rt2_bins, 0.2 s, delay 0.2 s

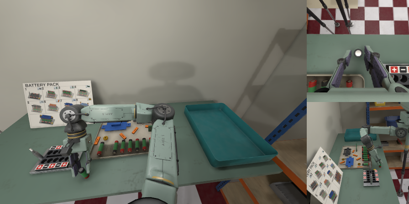R 479 268 61, -47 1 -88, 1 100 0, 36. Base. Camera 243 -11 560, 81 -10 -58, -12 -99 0

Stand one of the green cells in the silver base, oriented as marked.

0 126 128 131 128 92 127 178 128 128 128
